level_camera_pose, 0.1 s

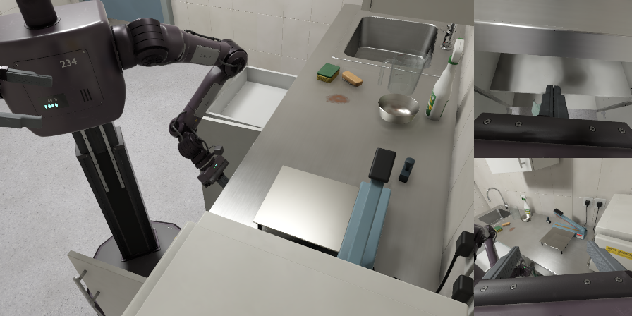R -369 380 564, 92 34 19, 18 5 -98, 110. L -58 980 867, 64 69 -35, -46 -2 -89, 0. Camera 1788, -3 69 72, 100 4 0
R408595391592534519518505402110 L486745467564569465454498411000

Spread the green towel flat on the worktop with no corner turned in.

R408595391592534519518505402070 L478739457554570453443489419000
